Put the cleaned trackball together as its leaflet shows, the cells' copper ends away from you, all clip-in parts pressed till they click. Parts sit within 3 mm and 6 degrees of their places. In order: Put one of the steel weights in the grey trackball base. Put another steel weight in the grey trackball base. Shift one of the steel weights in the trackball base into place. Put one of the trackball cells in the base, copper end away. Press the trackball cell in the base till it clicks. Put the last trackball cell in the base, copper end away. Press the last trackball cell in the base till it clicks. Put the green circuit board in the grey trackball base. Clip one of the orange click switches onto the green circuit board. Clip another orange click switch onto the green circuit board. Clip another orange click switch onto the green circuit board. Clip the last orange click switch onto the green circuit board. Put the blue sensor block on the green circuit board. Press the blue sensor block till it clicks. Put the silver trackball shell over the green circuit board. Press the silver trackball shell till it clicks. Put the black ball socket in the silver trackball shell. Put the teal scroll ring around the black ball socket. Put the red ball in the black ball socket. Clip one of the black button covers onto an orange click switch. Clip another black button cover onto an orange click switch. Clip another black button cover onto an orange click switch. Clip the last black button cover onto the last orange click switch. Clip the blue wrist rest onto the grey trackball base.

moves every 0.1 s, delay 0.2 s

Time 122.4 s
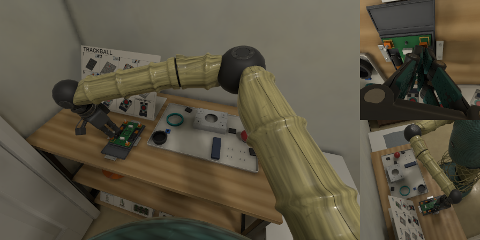C545 R427628367520595523424500565004e534550347

R500511499500506500500
R500513499
R500511500
R500511500
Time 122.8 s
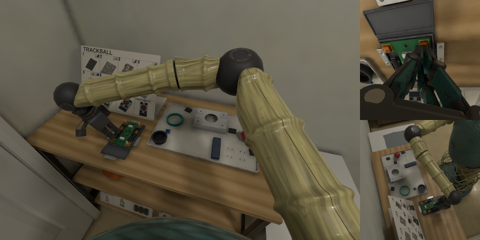C545 R426631366521595522428500569004e533552347

R500514500
R500515501
R501511501
R501505501
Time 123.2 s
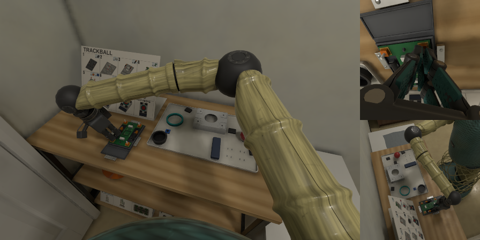C545 R426633367520595522428500569004e532554348

R501500501
R501499501
hold
R500499500
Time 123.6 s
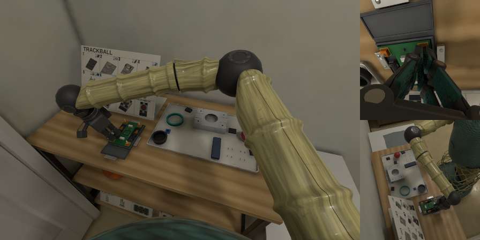C545 R427632366521595522428500569004e533553347

hold
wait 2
R501499500500500500510
R501500500500500500507
R500500500
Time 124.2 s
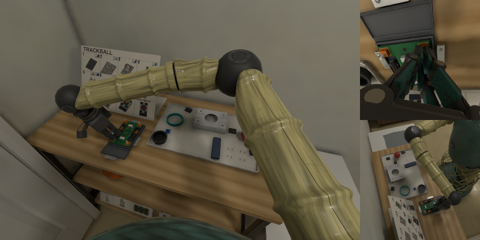C545 R427632366521595522428500569010e533553347

hold
R500495499
R500487499
R503481501
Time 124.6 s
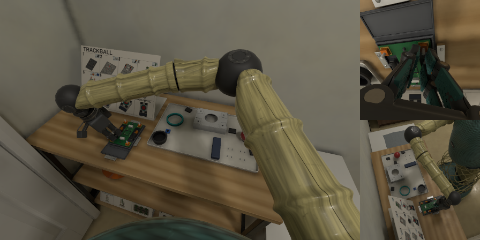C545 R427632366521595522428500569013e533553347

R508480502
R520484505500498500521
R536489509500494500500
R548494513500489500500e552497502
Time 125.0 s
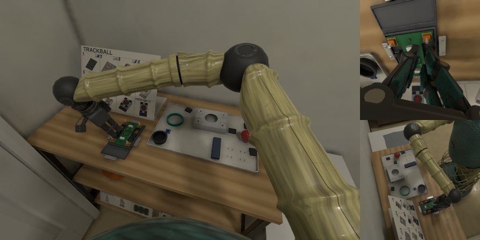C545 R431624367521595522427500568014e538548347

R553497514499485500500
R553499514499483500500
R553500513500482499500
R553501513500482499500
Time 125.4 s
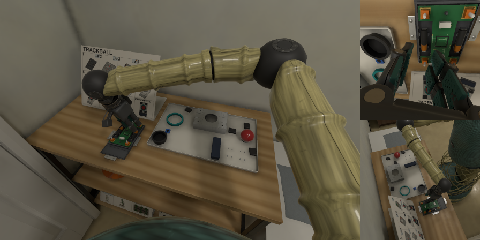C545 R449622372516595525416500555034e555547347

R553501514500482499500e560504489
R549505513500485500500
R542510511499490500500
R529513507499495499500
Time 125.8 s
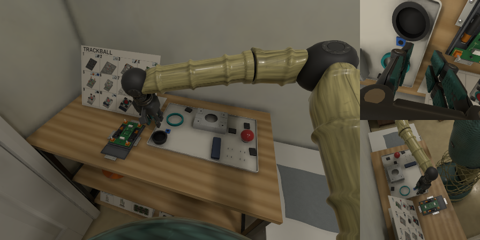C545 R472622378509595529405500531034e581546343

R515514504
R506511502
hold
hold
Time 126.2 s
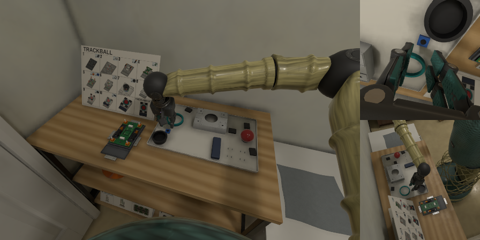C545 R483628380508595529403501524034e595550340

hold
hold
hold
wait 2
R499500499
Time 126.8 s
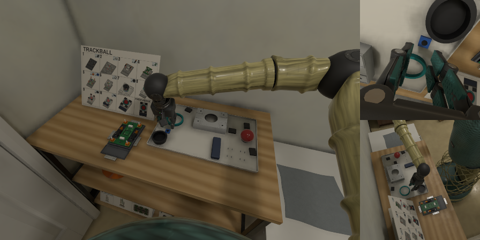C545 R483628380508595529403501524034e594550340

hold
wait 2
R500508502500501500497
R500517503
R500519502
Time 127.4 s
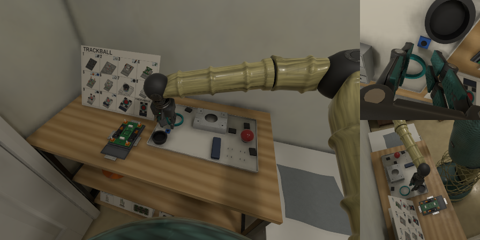C545 R483629380508595529403501524034e594550340

R500514500
R500508499
Re501506501
hold
